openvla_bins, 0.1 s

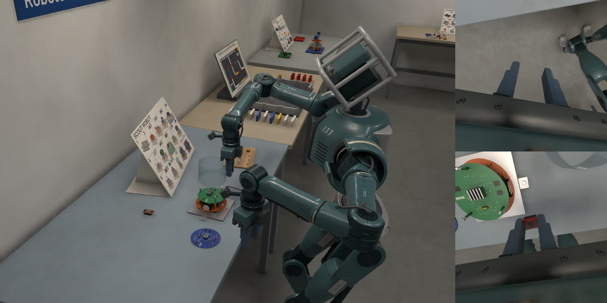R 9 78 1632, -2 88 48, 29 -45 84, 21. L 64 254 1210, -3 88 48, 66 -34 67, 37. Base. Camera 1819, 4 -88 -48

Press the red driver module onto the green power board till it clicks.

119 133 114 128 129 130 0 128 128 128 128 128 128 86 128 128 128
